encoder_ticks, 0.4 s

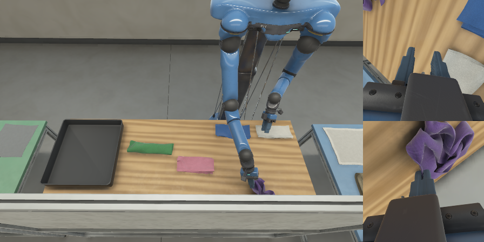R joints -11 29 57 15 -52 -157, 711 -47 68, 52 31 -79, 17 88 45, 2. L joints -35 -31 131 -17 -65 -47, 353 94 117, 62 -12 -77, -78 -14 -61, 31. Torso joints 786. Base. Camera 1029 -481 1278, -54 0 -84, -1 100 1
1923,2382,2699,2219,1459,259,2,1649,1697,3540,1859,1314,1515,31,786,0,0,2048

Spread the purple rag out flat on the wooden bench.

1946,2315,2900,2272,1357,308,3,1770,1681,3578,2025,1364,1431,31,786,0,0,2048
